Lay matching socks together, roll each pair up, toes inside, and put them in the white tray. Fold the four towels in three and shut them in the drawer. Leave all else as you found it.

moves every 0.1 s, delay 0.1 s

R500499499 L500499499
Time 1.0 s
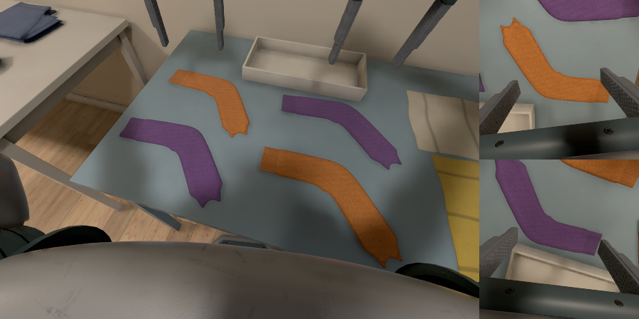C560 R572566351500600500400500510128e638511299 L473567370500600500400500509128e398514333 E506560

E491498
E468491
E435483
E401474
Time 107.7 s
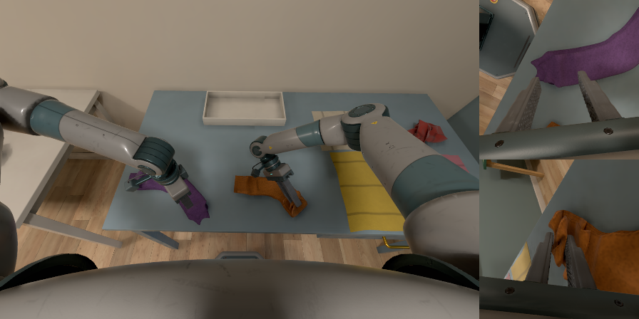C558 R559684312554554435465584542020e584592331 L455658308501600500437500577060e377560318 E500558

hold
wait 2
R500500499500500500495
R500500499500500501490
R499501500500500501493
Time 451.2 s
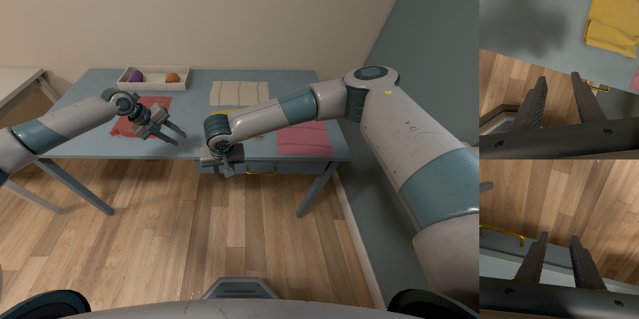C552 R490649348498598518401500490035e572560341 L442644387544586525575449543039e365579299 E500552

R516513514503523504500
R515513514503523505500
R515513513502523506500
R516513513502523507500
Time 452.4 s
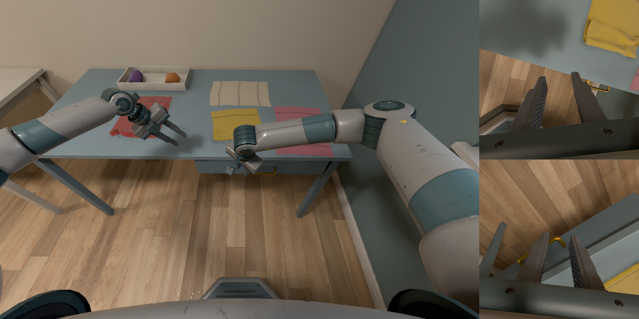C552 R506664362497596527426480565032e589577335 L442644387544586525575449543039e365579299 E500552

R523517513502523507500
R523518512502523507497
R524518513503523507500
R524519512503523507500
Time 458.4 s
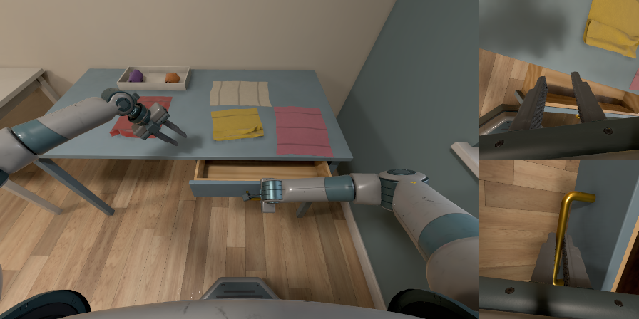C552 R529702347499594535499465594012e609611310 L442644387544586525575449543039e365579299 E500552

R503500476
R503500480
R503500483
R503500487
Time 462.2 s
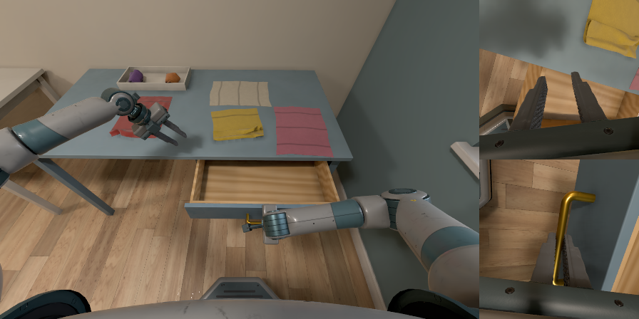C552 R529701321499594535500465594012e612619300 L442644387544586525575449543039e365579300 E500552

R503500491
R503500491500502500500
R503500491
R503500491
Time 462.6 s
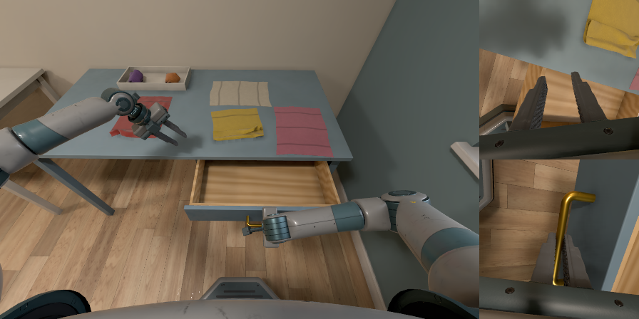C552 R529701319499594535500465594012e612620299 L442644387544586525575449543039e365579300 E500552

R503500491
R503500491
R503500491
R503500491500501499500
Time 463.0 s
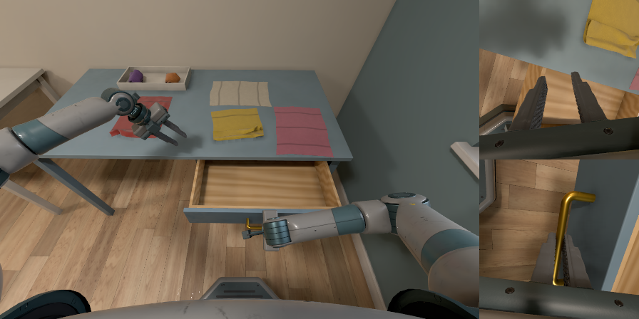C552 R529701316499594535500465594012e612621298 L442644387544586525575449543039e365579300 E500552

R503500491
R503500491
R503500491
R503500492
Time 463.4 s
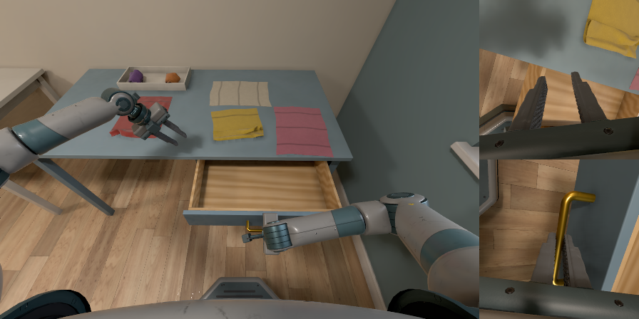C552 R529702313499594535500465594012e612621299 L442644387544586525575449543039e365579300 E500552

R503500492
R503500491
R503500491
R503500491
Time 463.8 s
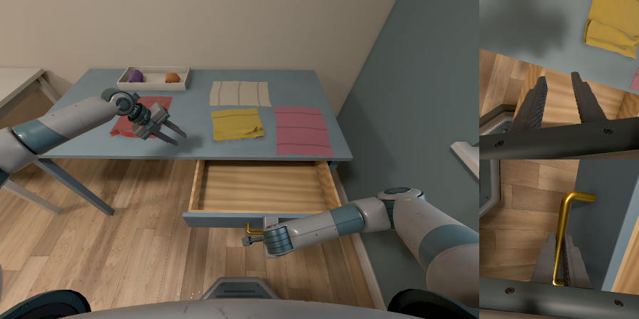C552 R529701311499594535500465594012e611619301 L442644387544586525575449543039e365579300 E500552

R503500491
R502500491
R502500491
R502500491
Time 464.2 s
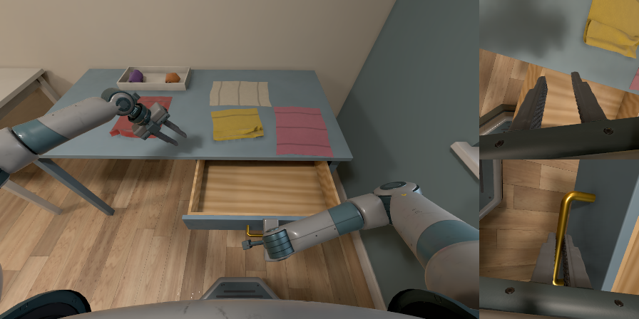C552 R529701309499594535500465594012e609617304 L442644387544586525575449543039e365579300 E500552

R502500491
R502500491
R502500491
R502500491
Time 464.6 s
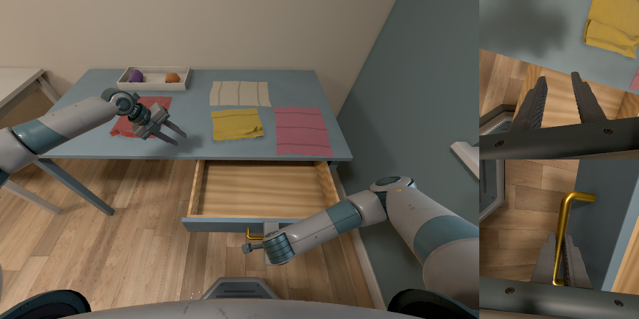C552 R529701306500594535500465594012e607615307 L442644387544586525575449543039e365579300 E500552

R502500491
R502500491
R502500491
R502500491
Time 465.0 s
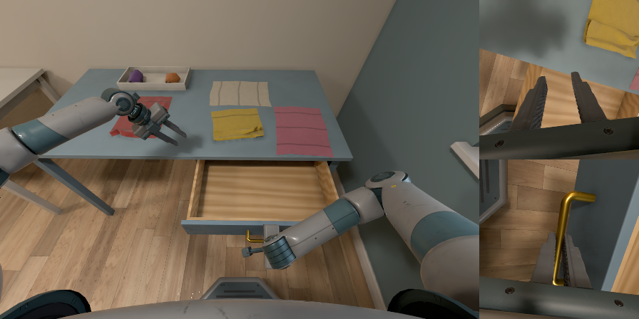C552 R529701304500594535500465594012e604614310 L442644387544586525575449543039e365579300 E500552

R502500491
R502500491
R502500491
R502500492500500500500
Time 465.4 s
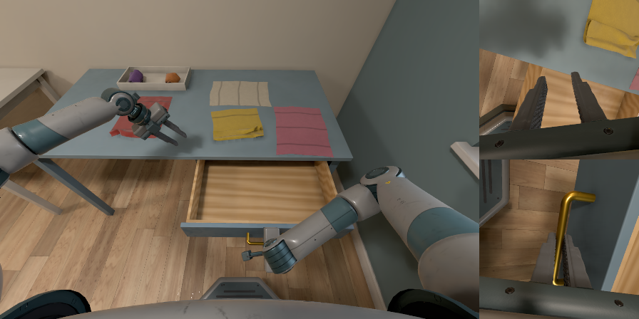C552 R529701301500594535500465594012e601612313 L442644387544586525575449543039e365579300 E500552

hold
hold
hold
hold
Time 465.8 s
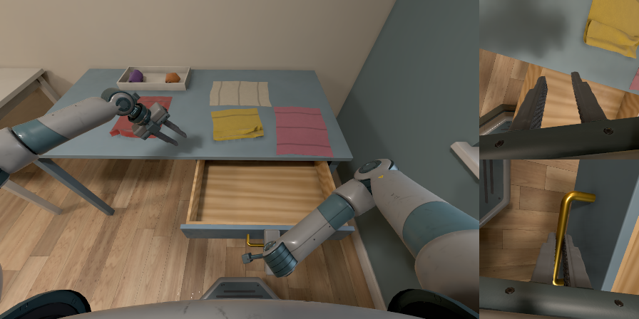C552 R529701300499593535500465593012e598610316 L442644387544586525575449543039e365579300 E500552

hold
R502500496
R502500494
R502500492
R502500491
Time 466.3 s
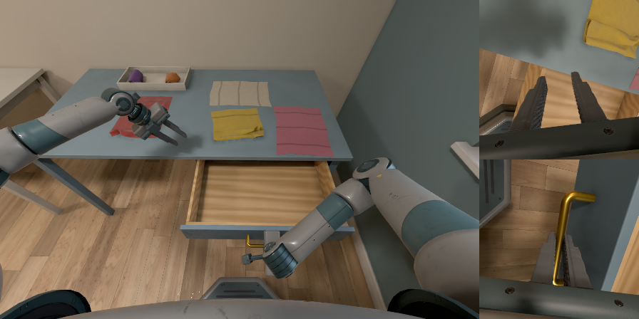C552 R529701299499593536500464593012e596609318 L442644387544586525575449543039e365579300 E500552

R502500491
R502500490
R503500490
R503500490
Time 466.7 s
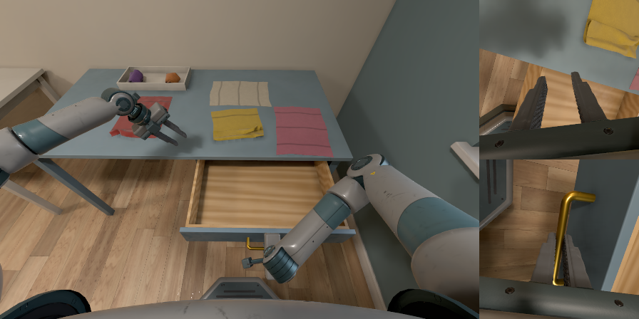C552 R529701296499593536500464593012e593608319 L442644387544586525575449543039e365579300 E500552

R503500491
R503500491
R503500491
hold
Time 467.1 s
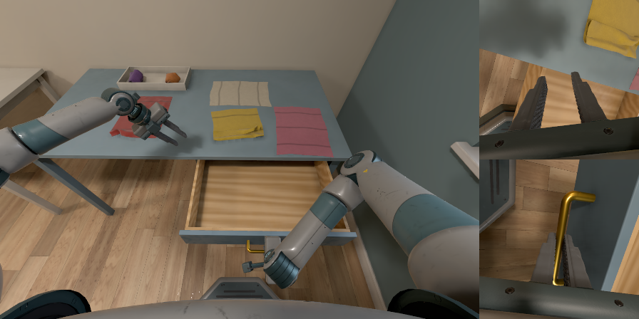C552 R529701294499593536500464593012e589607321 L442644387544586525575449543039e365579300 E500552

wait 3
R501499499500500500500e500498500
Re501498501
Re500498501
Re500498501
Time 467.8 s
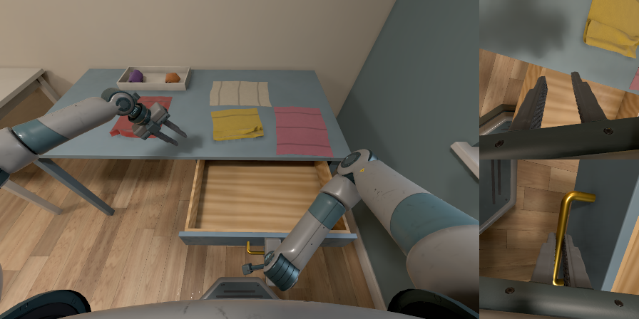C552 R529701293499593536500464593012e587607322 L442644387544586525575449543039e365579300 E500552

Re500498501
Re501499500
Re501499500
Re501499500
R501499499500500500516e500498500
Re500498500
Re500498500
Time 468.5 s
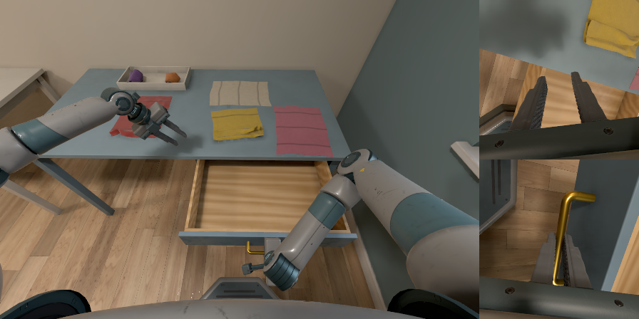C552 R529701293499593535500465593019e587607322 L442644387544586525575449543039e365579300 E500552

Re500498501
Re500499501
Re501498501
Re501499500
Re501499500
Re501499500
Re500499500
Re500499500
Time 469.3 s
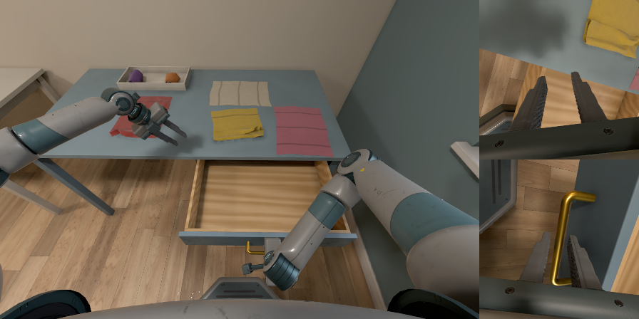C552 R529701293499594535500465594028e587607322 L442644387544586525575449543039e365579300 E500552

Re500499500
Re500499500
R501496496e495495504 L503499499499499500503
R501489491500501500500e487492508 L508499500498496501500
R501478487499501500500e493491508 L515499501495493502500
R501466489496501500500e508489505 L522500501493490503500
R502456495492500500500 L527500502492488504500
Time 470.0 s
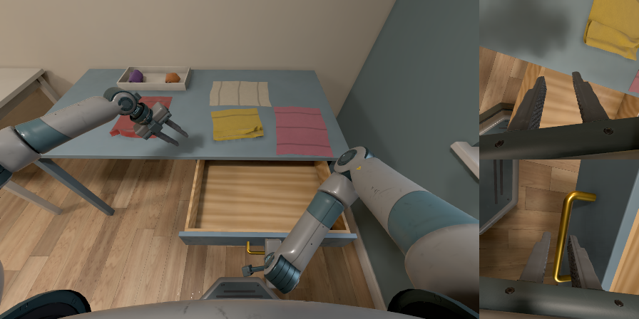C552 R529698291500594535500465594028e584605324 L444644387542587525573451547042e366579301 E500552

R503451504486500500500 L528501501492488505500
R503450513483500500500e532443519 L528500502492488505500
R503451519482500500500 L528500502492489504500
R504454526484500500504 L530500502492488504500
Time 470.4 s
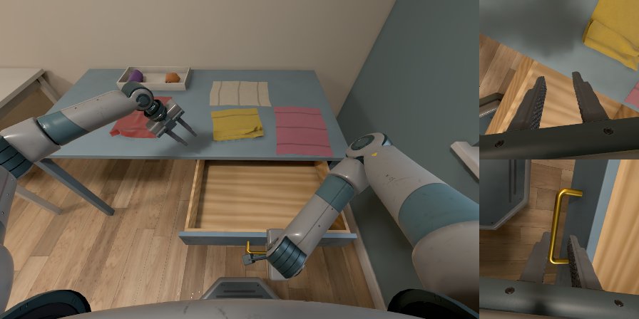C552 R529683291500597523500477597028e591594328 L452644388535591521568459561042e373579309 E500552

R507458533488501500500 L532500502492486505500
R510463540492501500500 L533500502492485505500
R513467545494502500500e530442500 L534500502492485505500
R515471549496502500504e529446497 L533499502493486504500
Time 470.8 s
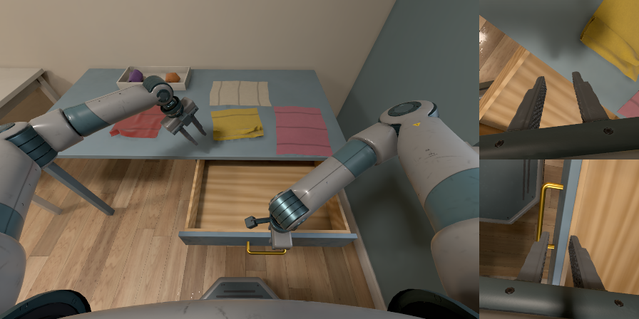C552 R532668303500600507501493600032e604568332 L464645389527595517558470576042e387578319 E500552

R516474551496502500500e528452494 L533499502494487504500
R517477552496501500500e524460492 L532500501494488504500
R517479552497501500500e520466492 L531500502494489504500
R517480553498501500503e518472492 L530499502495488504500
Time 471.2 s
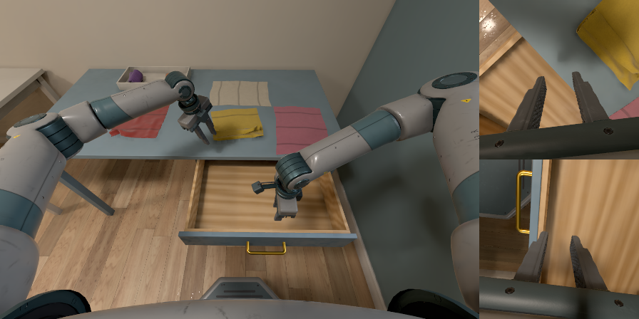C552 R536660318501600502503498600036e611556330 L473645390521597513548478585042e395578325 E500552

R517482554499501500500e513477493 L529500502495488504500
R518484555e510482494 L527499502496488505500
R519486555500501500500e508486495 L526500501496488505500
R519488555e506492496 L524500501496489505500
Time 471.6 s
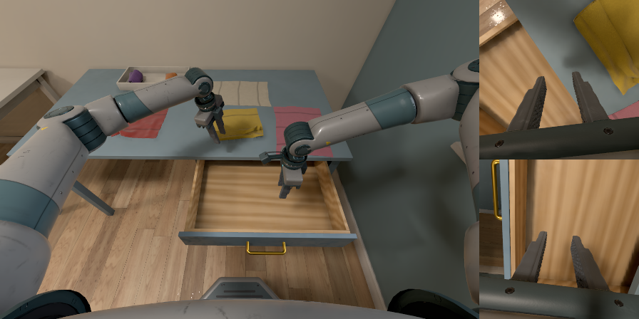C552 R542655336500600500504500600039e616548328 L483646391515598509537486592042e407578330 E500552

R519488555500501500500e503493498 L524499501496489504500
R519489555501501500503e500496500 L523499501497490504500
R520489555501501500500e498497501 L522499501497490504500
R520491555501501500500 L521499501497491504500
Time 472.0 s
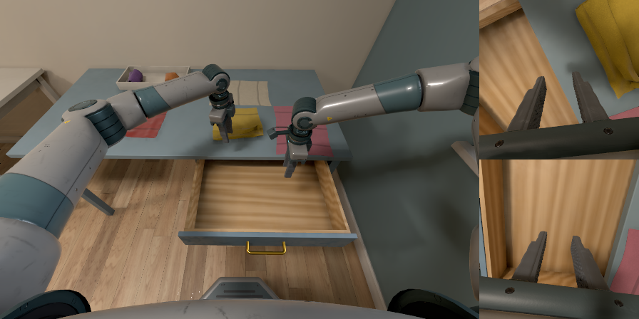C552 R548650355500600499505501600041e618544326 L491645392509599506525492596042e419576334 E500552

R520492555 L521500501497491504500
R520491556 L521499501497491504500
R520492555501501499500 L521499501497491504500
R518493551501501499503 L518499500498492503500
